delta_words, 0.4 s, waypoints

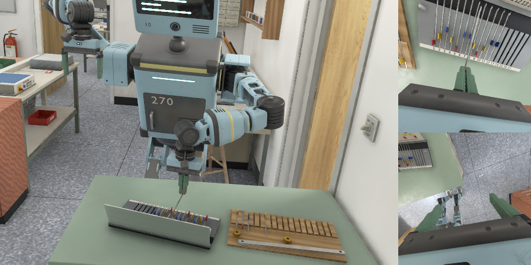R -387 307 1321, 0 100 0, -99 0 10, 110. L -4 638 1133, 1 100 0, -97 1 22, 2. Base. Camera 1477, 3 35 94, 100 -8 0

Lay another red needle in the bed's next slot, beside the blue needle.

R right 0 tipaway 0 L left 90 down 20 near 5 tipaway 0 close 1 B500500500
